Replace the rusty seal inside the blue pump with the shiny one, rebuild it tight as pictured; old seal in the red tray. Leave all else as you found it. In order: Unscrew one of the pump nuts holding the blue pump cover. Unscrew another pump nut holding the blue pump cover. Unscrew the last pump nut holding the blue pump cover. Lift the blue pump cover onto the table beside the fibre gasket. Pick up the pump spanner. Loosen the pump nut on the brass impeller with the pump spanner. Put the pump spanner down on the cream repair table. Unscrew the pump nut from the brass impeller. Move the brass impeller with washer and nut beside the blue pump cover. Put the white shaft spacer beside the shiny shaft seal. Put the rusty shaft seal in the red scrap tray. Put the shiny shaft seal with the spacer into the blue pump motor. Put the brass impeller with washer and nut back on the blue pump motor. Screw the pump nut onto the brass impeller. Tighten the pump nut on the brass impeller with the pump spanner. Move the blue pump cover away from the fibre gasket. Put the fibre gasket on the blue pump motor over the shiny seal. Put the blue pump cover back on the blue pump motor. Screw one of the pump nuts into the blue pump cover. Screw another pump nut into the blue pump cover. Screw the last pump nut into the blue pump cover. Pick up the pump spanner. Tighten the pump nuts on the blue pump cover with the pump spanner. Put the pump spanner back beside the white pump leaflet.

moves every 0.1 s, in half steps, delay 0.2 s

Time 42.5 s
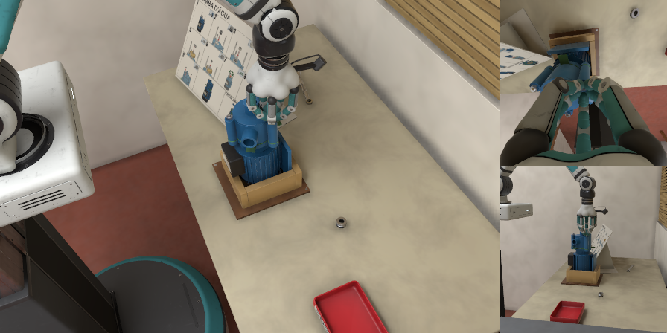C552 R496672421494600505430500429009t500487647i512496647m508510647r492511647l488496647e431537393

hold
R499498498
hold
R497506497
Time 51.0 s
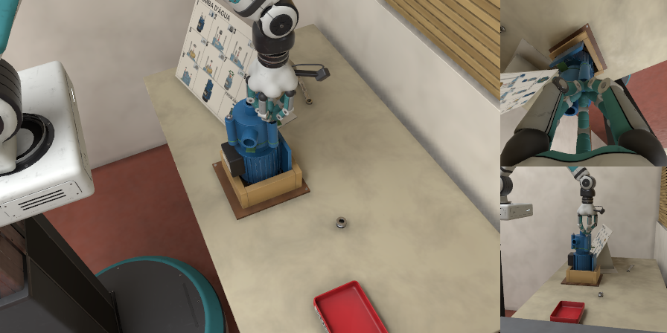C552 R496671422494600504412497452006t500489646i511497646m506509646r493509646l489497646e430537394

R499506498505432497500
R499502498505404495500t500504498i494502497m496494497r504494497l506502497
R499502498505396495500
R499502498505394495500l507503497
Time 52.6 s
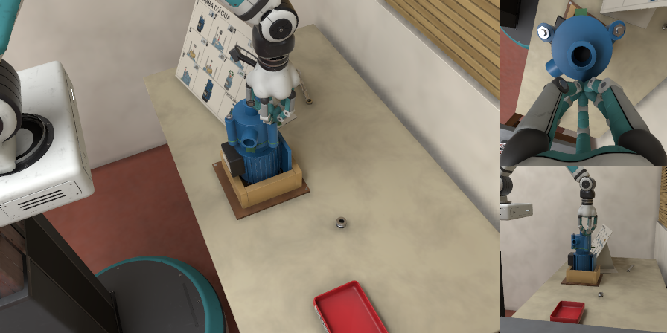C552 R496672422495600505600505503005t500490645i510497645m506509646r493508646l489496646e431538394

R499502498505394495500
R499502498505394495500
R497502497505394495500r504495496
R497502495505394495500
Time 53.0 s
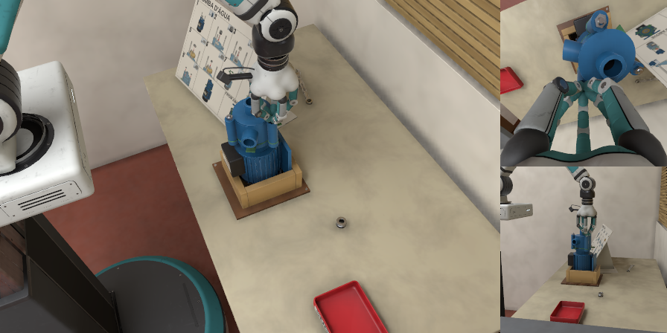C552 R496672422495600505569500572005t500490645i510497645m506509646r493508646l489496646e431538394

R499502496505394495500
R499502498505394495500i494501497
R499502498505394495500r504495497
R499502496505394495500
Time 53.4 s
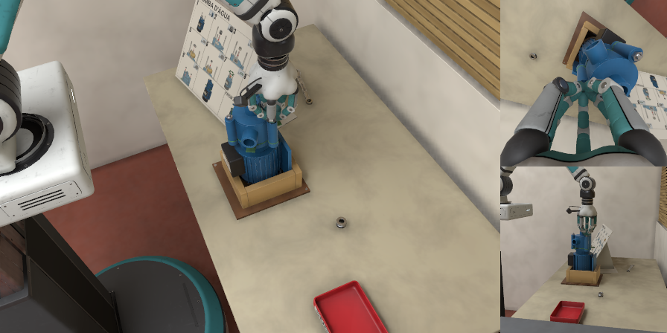C552 R496672422495600505498495600005t500490645i510498645m505509646r493508645l490496646e431538394

R499502496505394495500
R499502498505394495500
R499502498505394495500
R499502496506394493500
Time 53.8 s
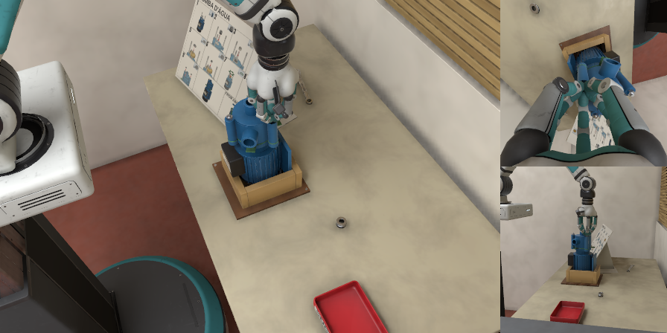C552 R496672422494600504428493569005t500490645i510497645m505509646r493508646l489497646e431538394

R499504496508396494500
R499504498505426497500
R499504498502468499500
hold
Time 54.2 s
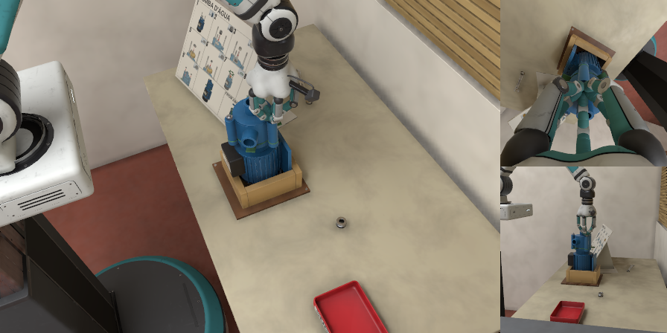C552 R496672422495600505400494502004t500490645i510497645m505509646r493508646l489496646e431538394

hold
R499494498
R499486498498506500500
R499488498498544501500t500504498i493502497m496494496r505495496l508503496
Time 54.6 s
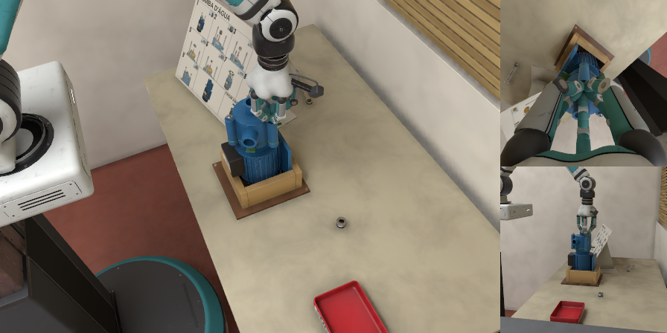C552 R496672422494600505400495495004t500490645i510497645m505509646r493508646l489496646e431538394

R497494497495584503500t500505497i492502495m496493495r505494495l509503495
R499498496495598505500t500506497i491503495m495492495r506493495l510503495
R500498498497564503500i490503494m494491494r506492494l511504494
R499498498500524502500t500507496i489504493m494491493r507491493l512504493
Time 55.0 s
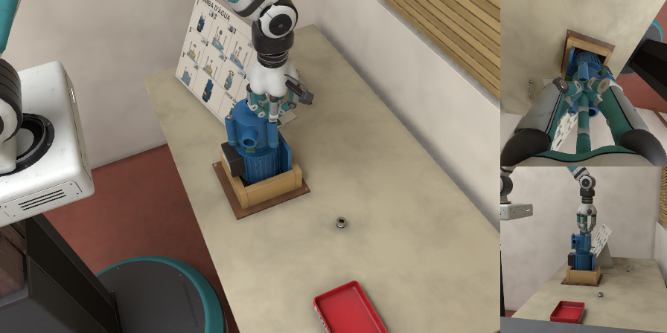C552 R495671421495600504407494535004t500490645i510497645m506508646r494508645l490497646e430537393

R499498498500504500500t500498501i502499501m501501501r499502501l499500501
R499498498t500499500i499500500m499499500r501500500l502501499
Rt500501500i497501499m498497499r502498499l504501498
R499498498500494500500t500503499m497496497l505502497
R499498498502474499500
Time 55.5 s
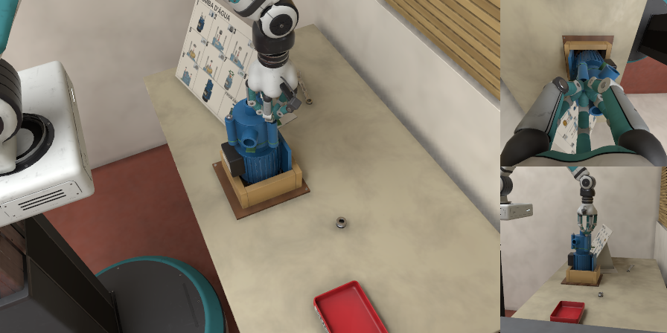C552 R496671421494600504415493553007t500488646i511496646m507509647r493509646l489496647e430537393

R499500498502476499500t500500501i500500501m501500500r500500501l499500500
R499500498498528501500l501500500
R499498498495580503500t500501500i499500500l501500500
R498498500495602503500t500501499
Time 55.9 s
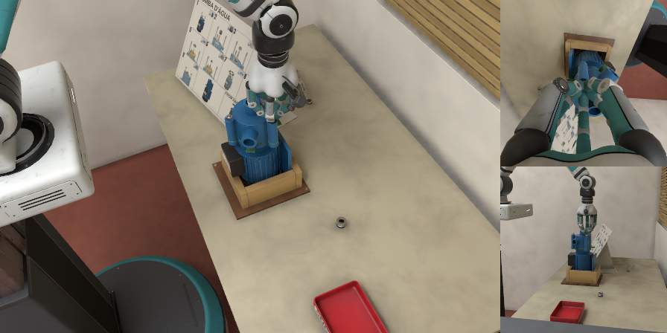C552 R496671421494600505410493542007t500489647i511497647m506509646r493509646l489496647e430537393

R499498498495606505500m499499500r501499499
R499498498495606505500
R499498498495606505500
R499498498495606505500
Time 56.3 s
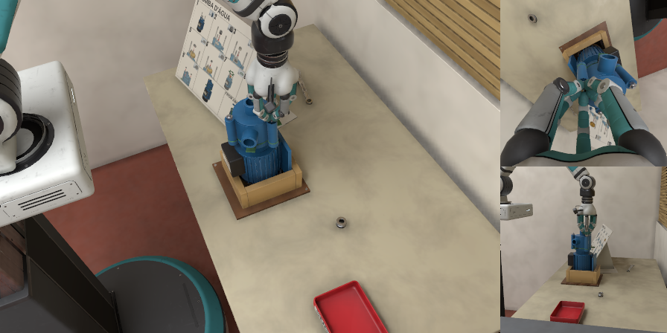C552 R495671422495600504456494590008t500488647i512496647m507510647r493510647l488496647e430537394

R499498498495606505500
R499500498495606505500
R499500498495606505500
R499498498495606505500
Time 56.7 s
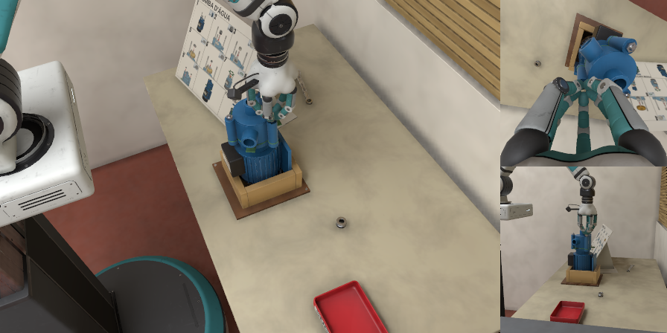C552 R495671422495600504533498594008t500488647i512496647m507510647r493510647l488496647e430537393

R499498498495606505500
R499498498495606505500
R499498498495608505500
R499498498495608505500
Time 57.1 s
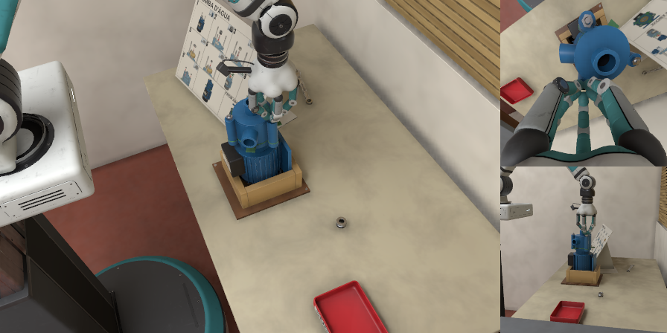C552 R495671422495600504590503542008t500488647i512496647m507510647r493510647l488496647e430537393

R499498498495606505500
R499498498495606505500
R499498498495606505500
R499498498495606505500
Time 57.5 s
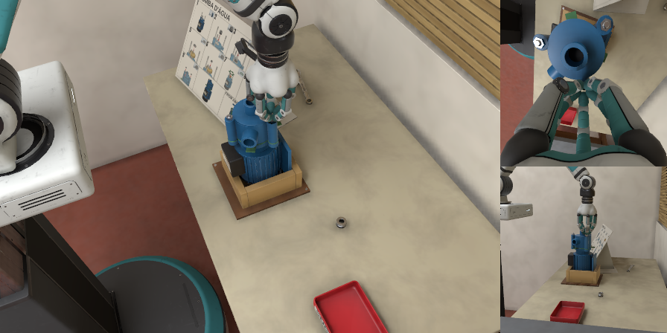C552 R495671422494600504593507465008t500488647i512496647m507510647r493510647l488496647e430537393

R499498498493606504500
R499498498493606504500
R499498498495606503500
R499500498495606503500
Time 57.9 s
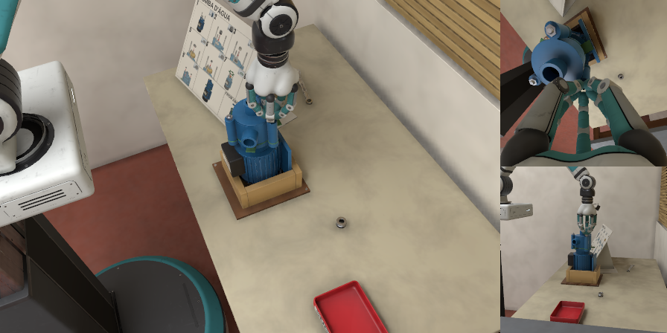C552 R495671422494600504540506409008t500488647i512496647m507510647r493510647l488496647e430537394

R499498498495606505500
R500498498495606505500
R500498498495606505500
R499498498495602505500
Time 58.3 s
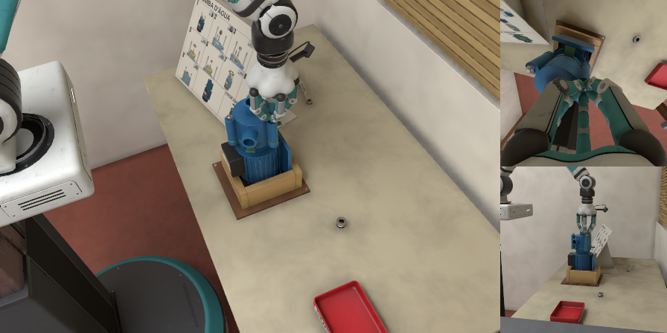C552 R495671422494600504463502407008t500488647i512496647m507510647r493510647l488496647e430537394

R499498498495566503500
R499498498498526500500
hold
hold
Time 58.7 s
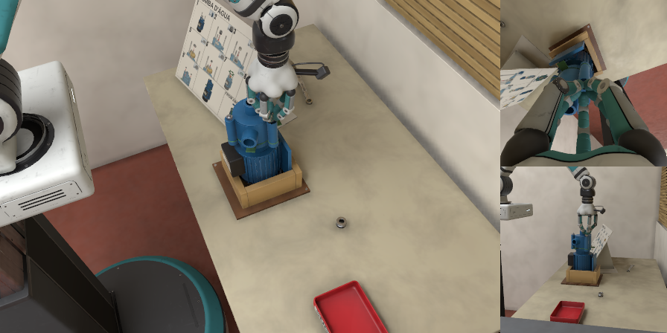C552 R496671422494600504413497451008t500488647i512496647m507510647r493510647l488496647e430537394

R499508498
R499514498500492500500
R499512498502456499500
R499504498505418497500
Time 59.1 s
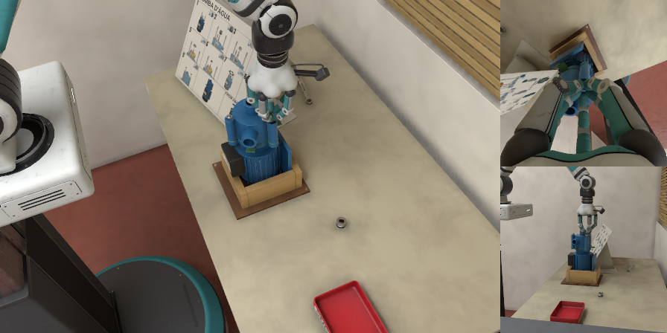C552 R496671422495600504412498453008t500488647i512496647m507510647r493510647l488496647e431537394

R497504497505398495500
R499504498505394495500t500502500m500498499l502501499
R497502497505394497500i498500499r502498499
R497502497507394498500t500502499
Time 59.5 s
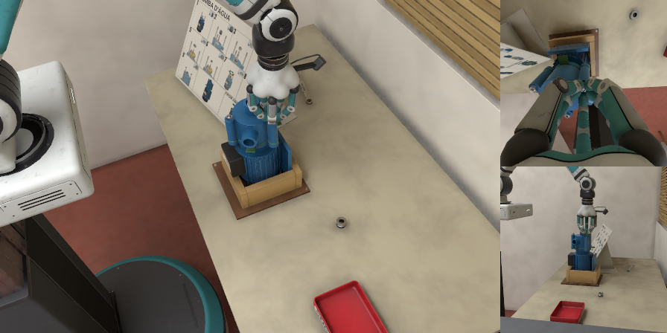C552 R496672422495600504446501416008t500488647i511497647m506510647r492510647l488496647e431538394

R497504497507394496500t500502499m500497499
R497504497505394495500r503498499
R497504497505394495500t500503499i497500499l503502499
R499504498505394497500i497500498m499497498l503502498
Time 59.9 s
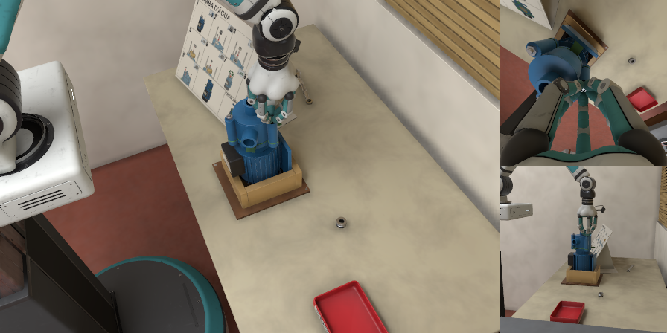C552 R496672422495600504520505402008t500488647i512497647m507510647r492509647l488496647e431538394

R499504498505394497500t500503498
R497504497507394496500i496501498
R497504497507394496500t500503498r503498498
R497504497505394495500l503503498
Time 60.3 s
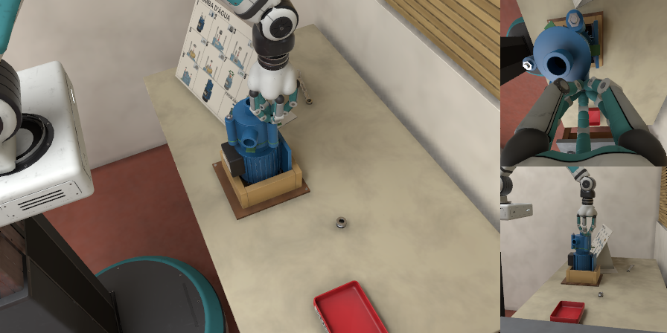C552 R496672422495600504583507445007t500488647i512496647m507509647r493509647l489496647e431538394

R499504498505394495500l504503498
R497504497505394495500t500504498i496501498m498497499
R497504497505394497500i495501498m497497499
R497504497505394497500r503497498
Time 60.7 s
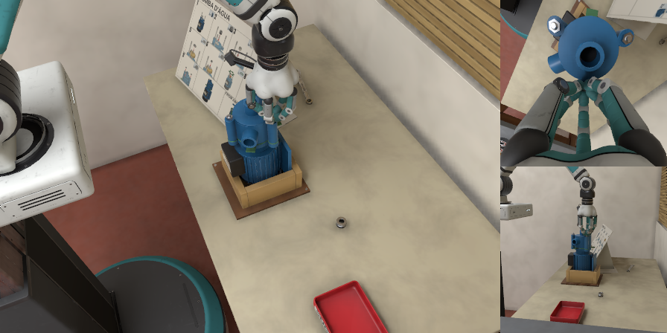C552 R496672422495600504598504520007t500488647i511496647m508509647r493509647l489496647e431538394

R499504498505394495500
R499504498505394495500l504502498
R497504497505394495500i495500497m496497497
R497504497505394495500r503496498
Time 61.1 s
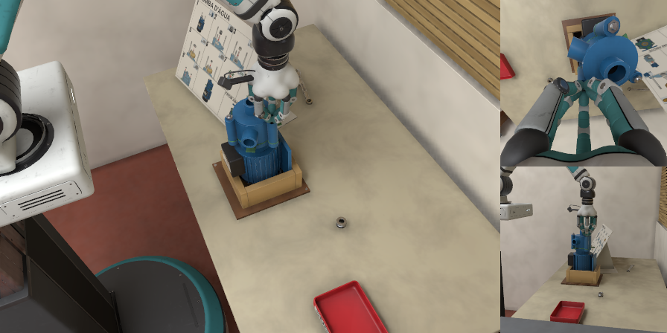C552 R496672422495600504556499583007t500489647i511497647m508509647r494510647l489497647e431538394

R499504498505394495500
R499504498505394497500
R497504497505394497500i495500498
R497504497507394496500l505502498
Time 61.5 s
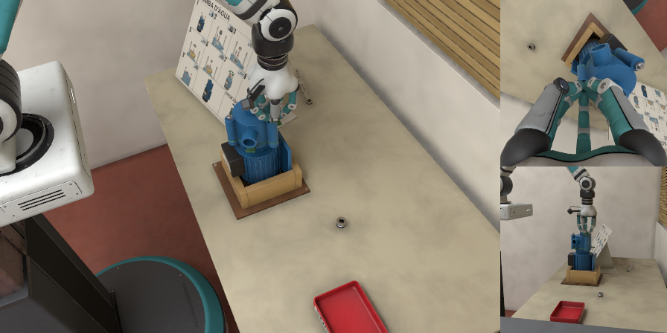C552 R496672422495600504481495598007t500489646i511497646m507509647r494510647l489497647e431538394

R497504497507394496500m497497498r503495498
R499504498505394495500m499499500
R499504498505394495500r503495497l505502497
R497504497505404495500t500502499
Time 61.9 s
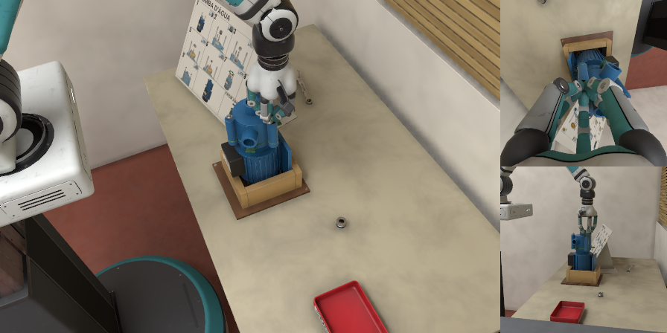C552 R496672422495600505418493556007t500489646i511497647m507510647r493510647l489497647e431538394

R497504497503442497500t500501500i494500498m499498499l502501499
Rt500501500l501500500
Rt500501500
Rm499497498l501500499
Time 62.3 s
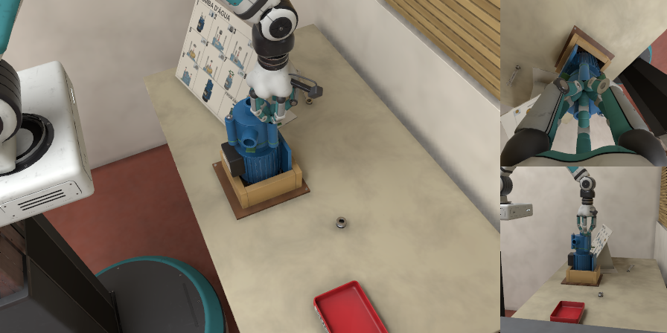C552 R496672422495600504400495496007t500489647i511497647m507510648r494509647l489497647e431538394

R497500497t500501499
R497482497
R499466498500504502500t500499499i496500497m500500499r501499498l500500499
R498466501500516502500i501500499r499501500
R495476505498532501500i502500500m500501500r499502501
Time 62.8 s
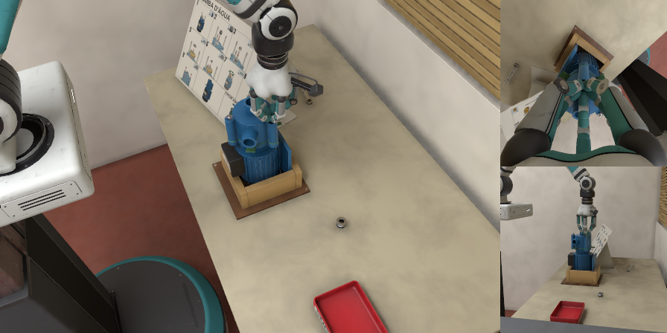C552 R496671422495600504400495495006t500488647i510496647m507509647r494508646l488496647e430537394

R494486509496554501500r499502501
R493488513494574501500
R490490516494588501500
R489490518494594501500
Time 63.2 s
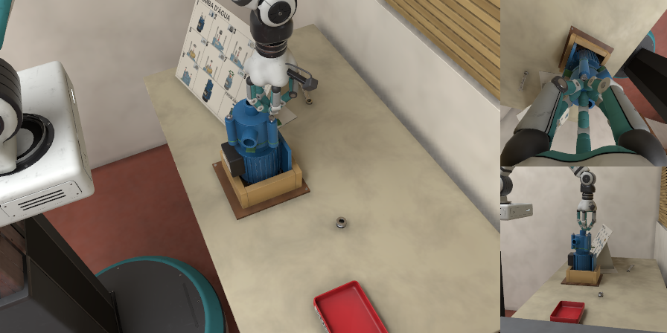C552 R495666423495600503402494519009t500487647i512496647m508511647r493509647l488495647e427535393

R491490518493594502500
R491488518494594501500
R492488517494596501500
R489490518494596499500
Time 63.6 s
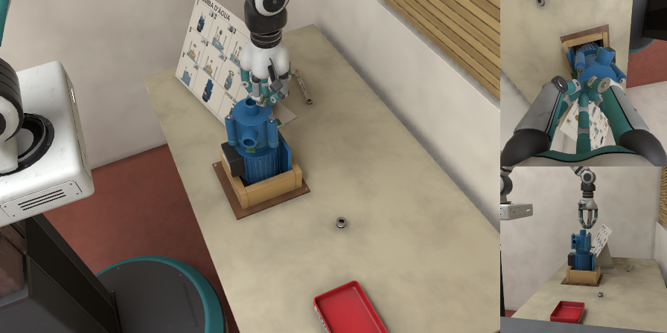C552 R493664427496600501436496576010t500487646i512496647m508511647r493510647l488496647e425534395

R491490518494594499500
R492492517494594499500
R492492517494596499500
R490494516497596497500
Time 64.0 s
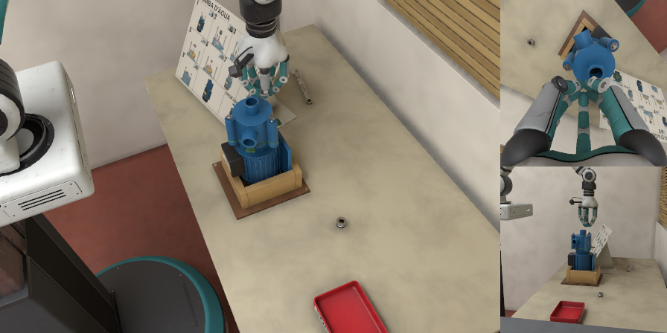C552 R492662431497600499501501600010t500487646i512496647m508511647r493510647l488496647e424534397

R491496518497594497500
R491498518495594497500
R492498517495596497500
R492498517495596495500
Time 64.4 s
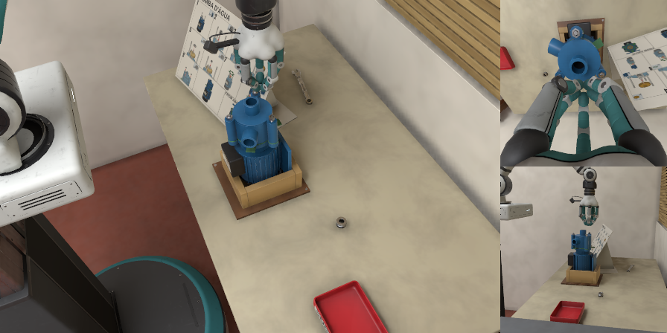C552 R490661436497600497566504575010t500487646i512496647m508511647r492510647l488496647e423534398

R490498516495596495500
R489498518498596493500
R492500517498590493500
R493500513497578495500
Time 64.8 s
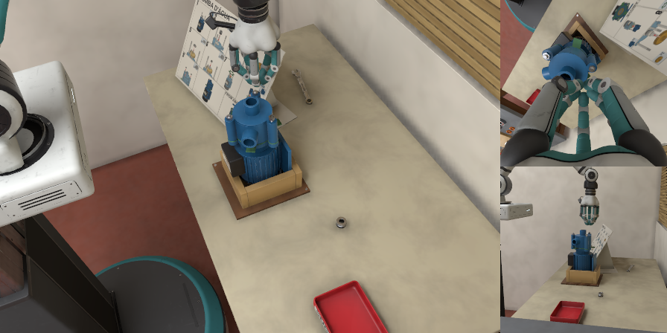C552 R488661440498600495599503514010t500487646i512496647m508511647r493510647l488496647e422534401

R494498509497562495500
R494498507499544498500
R495498503500528498500
R498498500500516498500
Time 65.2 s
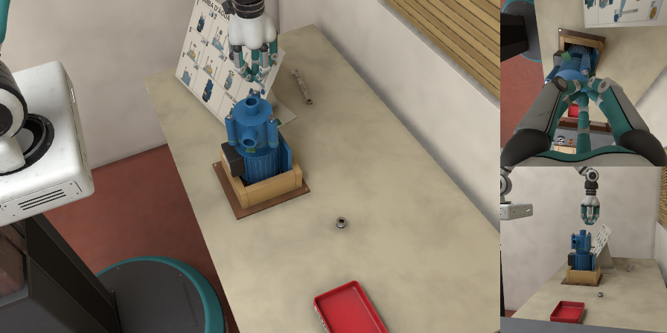C552 R487661443499600493590498457010t500487646i512496647m508511647r493510647l488496647e422534403

hold
R499498498500502500500
hold
hold
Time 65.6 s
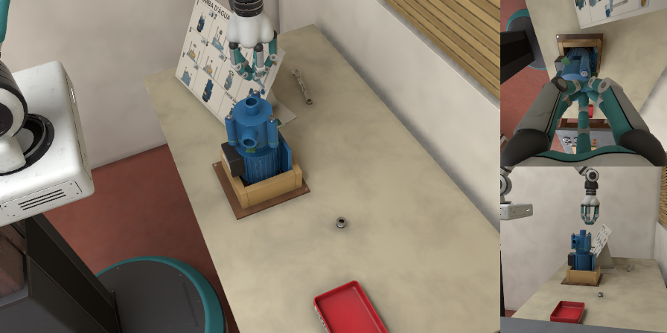C552 R487661444499600493583497445010t500487646i512496647m508511647r493510647l488496647e421535403

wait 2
R499516498500496500500
R499534498500492500500
R499548498502490500500
R499550498502490500500
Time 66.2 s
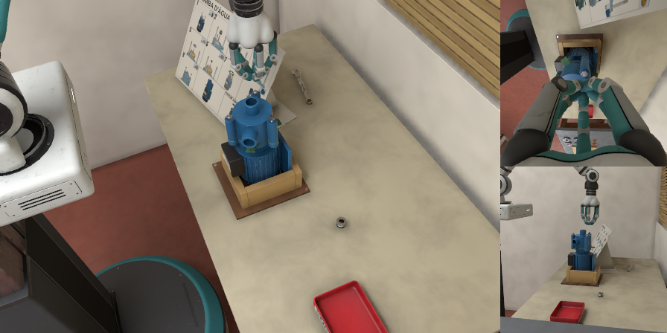C552 R486662444499600493583497445010t500487646i512496647m508511647r493510647l488496647e422535404

R499542496
R499528498t500502500i498501500m499498500r501498500l502501500
R499514498t500505500i495502500m497495500r503496500l505502500
Rt500500501i499500500r502497500l501501500
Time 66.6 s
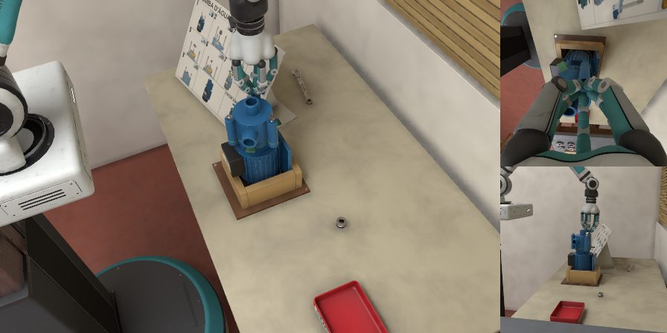C552 R487672444499600493587498450010t500487646i512496647m508511647r492510647l488496647e427539407

Rt500504497i493502495m495493495r505493495l508502495
R497506495500492502500t500506496i491503494m494492493r506492493l509502494
R497506495499456504500m495493494r506493494
R497506495501418504500r505495496l506501497
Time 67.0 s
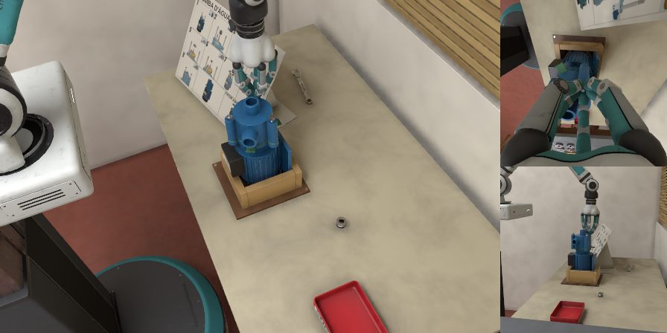C552 R487674445499600494587498450008t500488647i511496647m507510648r493509648l488496647e427540407

R497506495501400506500t500503498l504501498
R497506495500396508500t500503498l506503497
R497508495500394508500t500504498i493502496m496494496r505494496l507504496
R498508493500394508500t500505497i492503495m495493495r506494495l508504495
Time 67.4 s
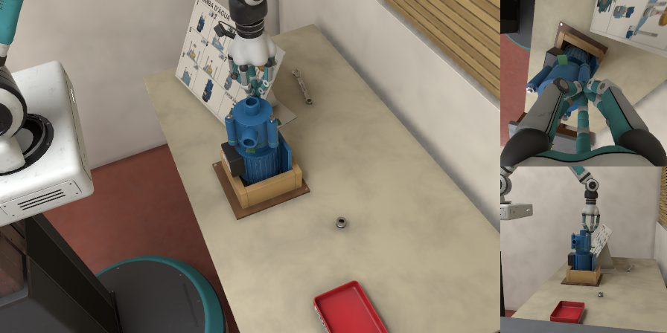C552 R487673445500600494600500498002t500490646i508498645m505507645r494507645l492496645e427539407

R498508493500394508500t500506496i491503494m494492494r507493494l509504494
R498508493500394508500t500507496i490503493r508492493l510505493
R498508493500394508500t500507496i488504493m493491493r508491493l511505493
R498508493501396506500t500508496i487505492m493490492r509490492l512505492
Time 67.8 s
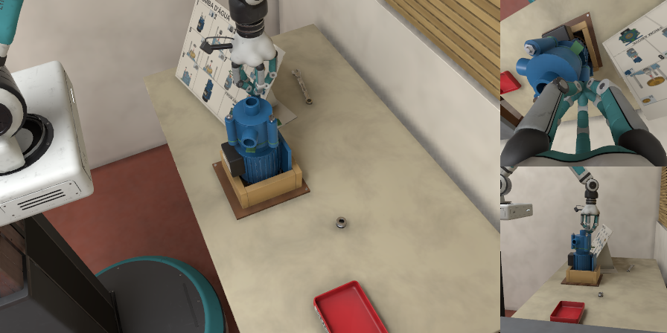C552 R486673445499600493572505569002t500490645i508497645m505507645r494506645l492496645e427540407

R499508494501396506500t500509495i486505491m492489491r509489491l513506491
R499508494500394508500i485505490m491488491r510488491l514506491
R499508496500394508500t500510494i484505488m490487489r510487489l515507489
R499508496500394508500t500510494i483506488m490486489r511486489l516506489
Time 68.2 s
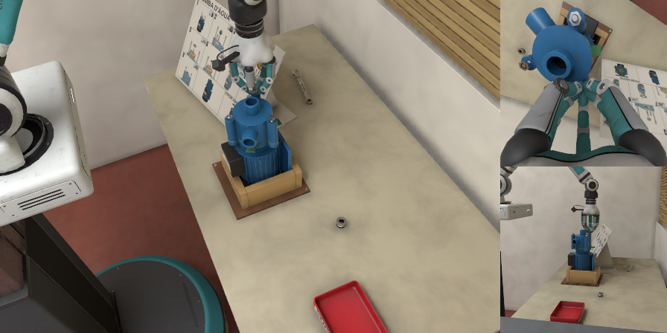C552 R486673445500600494504506600001t500491645i509497646m505507645r495507645l492496645e427539407

R499508496500394508500i481506487m489485488r511485488l517507488
R499508496501394506500t500511493i480507486m488484487r512484487l518507487
R499508496501394506500i479507485m488483486r513483486l519507486
R499508496501394506500t500512492i478507484m487482485r513482485l521507485
